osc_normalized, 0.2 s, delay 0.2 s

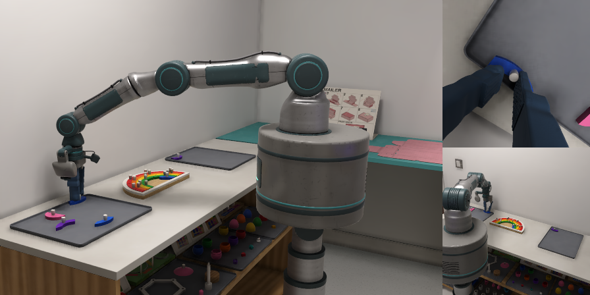R 782 21 786, -1 0 -100, -5 100 0, 18. Base. Camera 113 1530 1332, 11 -97 -23, -99 -12 2

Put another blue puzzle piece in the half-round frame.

[0.002, 0.000, -0.002, 0.000, 0.000, 0.000, 0.81, 0.000, 0.000, 0.000]
